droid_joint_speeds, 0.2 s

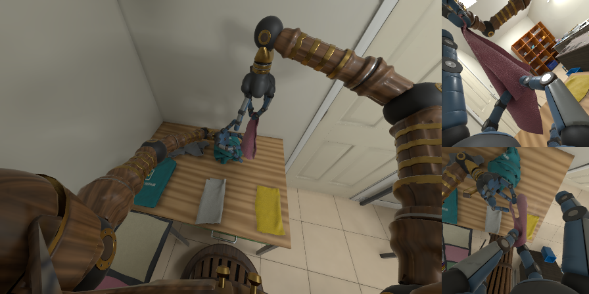R joints 26 96 -76 97 98 -103 -167, 663 -24 1279, 0 0 -100, -50 -86 0, 0, tips 0 -4 181, 115 0 177, -8 12 181, -116 0 177. L joints 26 60 -99 45 -3 98 155, 678 8 1057, -43 -87 26, -90 44 0, 32, tips 0 26 179, 145 0 159, 0 -25 178, -146 0 158. Torso joints 431. Base. Head 11 49. Camera 116 15 1672, 64 12 -76, 18 -98 0

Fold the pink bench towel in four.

[0.00, 0.00, 0.00, 0.00, 0.00, 0.00, 0.00, 1.00, 0.000, 0.000, 0.000, 0.000, 0.000, 0.000, 0.000, 0.000, 0.000, 0.000, 0.000, 0.000, 0.00, 0.00, 0.00, 0.00, 0.00, 0.00, 0.00, 0.84, 0.000, 0.000, 0.000, 0.000, 0.000, 0.000, 0.000, 0.000, 0.000, 0.000, 0.000, 0.000, 0.000, 0.000, 0.000, 0.00, 0.00, 0.00]
